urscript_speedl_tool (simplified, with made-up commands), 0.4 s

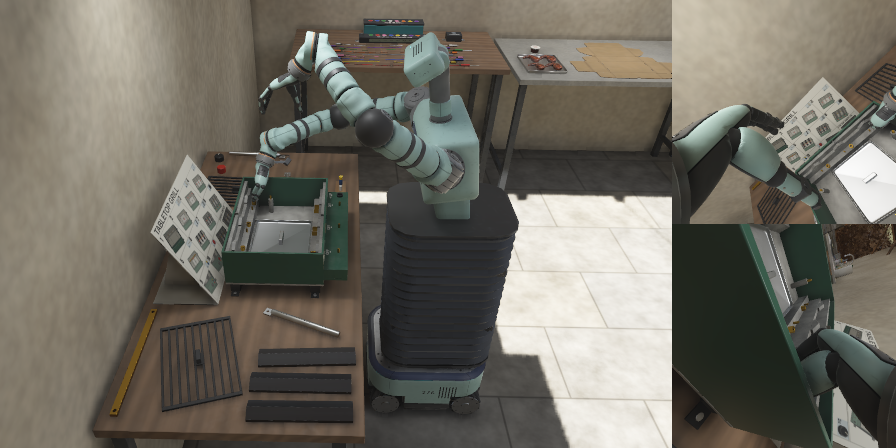R -269 1072 1608, -41 91 -2, -1 -3 -100, 3, tips 13 29 104, 13 51 106, 6 38 53. L -144 667 1438, 0 100 0, 100 0 -2, 81, tips 13 10 103, 18 -89 104, 3 -90 105. Base. Camera 1176, 1 59 81, 100 -1 0

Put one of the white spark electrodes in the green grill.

right: speedl(in_tool([-0.010, 0.001, -0.019, 0.00, 0.00, 0.00]), a=5)
right: rq_move(220)
right: set_thumb([0.000, -0.014, 0.000])
right: set_index([-0.003, 0.017, 0.001])
right: set_middle([0.000, -0.002, 0.007])
left: speedl(in_tool([0.000, 0.000, 0.000, 0.00, 0.00, 0.00]), a=5)
left: rq_move(0)
left: set_thumb([0.000, 0.000, 0.000])
left: set_index([0.000, 0.000, 0.000])
left: set_middle([0.000, 0.000, 0.000])
set_base([0.000, 0.000, 0.000])
